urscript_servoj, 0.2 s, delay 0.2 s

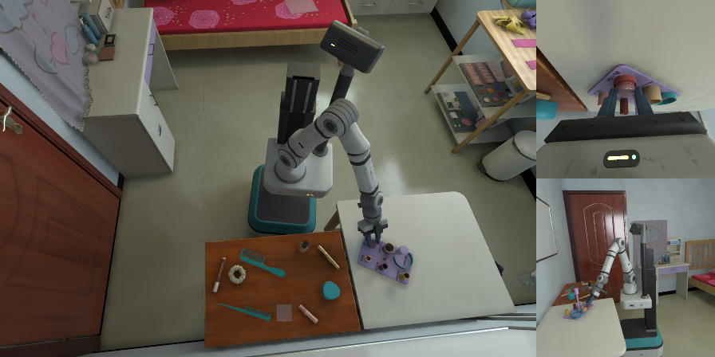R joints -53 15 130 -92 17 -67, 421 368 33, 57 27 -78, -44 90 -1, 32. Torso joints 311. Base. Camera 739 -78 1194, -44 -2 -90, -9 100 2
servoj([-0.9228, 0.2672, 2.2602, -1.6073, 0.2982, -1.1662])
rq_move(181)
set_torso([0.311])
set_base([0.000, 0.000, 0.0000])

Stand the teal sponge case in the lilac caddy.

servoj([-0.9230, 0.2716, 2.2612, -1.6229, 0.2984, -1.1490])
rq_move(148)
